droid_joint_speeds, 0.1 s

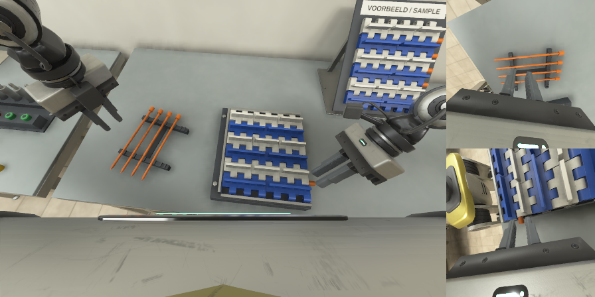R joints 95 88 -120 133 -69 63 134, 220 -219 60, -27 54 -80, 92 -10 -37, 21. L joints 83 69 -82 130 -91 93 -67, 330 251 122, 0 0 -100, 78 -62 0, 21. Torso joints 436. Base. Head 0 63. Camera 103 0 429, 46 0 -89, 0 -100 0

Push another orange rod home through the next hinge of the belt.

[0.15, -0.51, 0.25, -0.08, 0.19, 0.09, 0.08, 0.81, 0.00, 0.00, 0.00, -0.01, 0.00, 0.00, -0.01, 0.81, 0.000, 0.000, 0.000, 0.00, 0.00, 0.00]
